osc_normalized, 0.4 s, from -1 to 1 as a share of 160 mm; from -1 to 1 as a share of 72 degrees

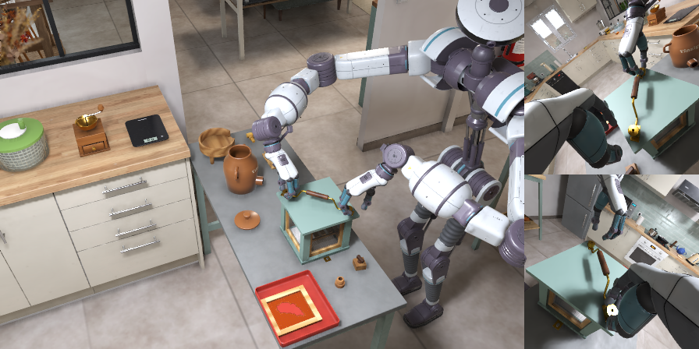R 736 -81 225, -1 -2 -100, -11 99 -2, 16, tips 14 39 152, 34 73 154, 8 77 154. L 564 132 263, 0 1 -100, -99 13 0, 40, tips 22 -28 153, 33 -88 154, 9 -88 155. Base. Camera 1320 1166 1514, -27 -70 -66, -93 37 -1

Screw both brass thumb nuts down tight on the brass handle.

[-0.009, 0.005, 0.003, 0.003, -0.002, -0.280, 1.00, 0.008, 0.006, -0.001, 0.006, 0.007, -0.003, 0.003, -0.008, -0.007, 0.000, 0.000, 0.000, 0.000, 0.000, 0.000, 0.34, 0.000, 0.000, 0.000, 0.000, 0.000, 0.000, 0.000, 0.000, 0.000, 0.000, 0.000, 0.000]
